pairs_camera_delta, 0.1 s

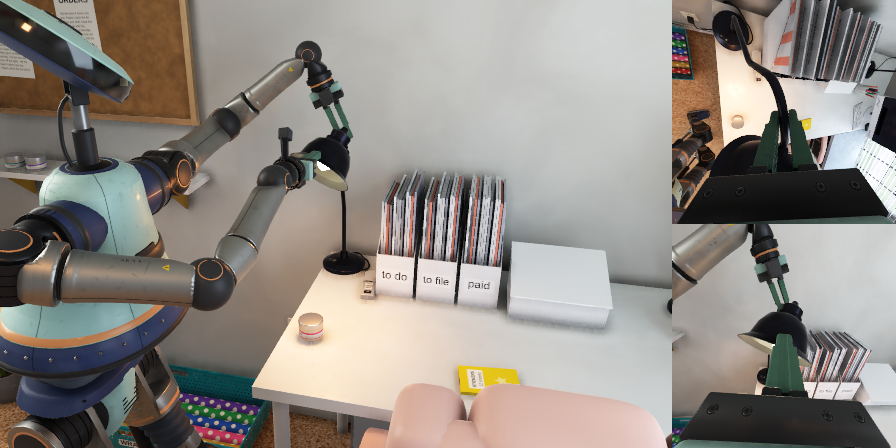R -49 -159 1371, 32 -33 89, 95 12 -30, 0. L 25 -234 1562, 41 85 31, 91 -37 -18, 13. Camera 892, 0 -92 -40

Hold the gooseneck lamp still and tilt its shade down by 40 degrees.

R: position x=-2 y=+20 z=+7 | L: position x=-1 y=-3 z=-3 rotation rx=+0.1 ry=+0.1 rz=-0.2 grip=-13
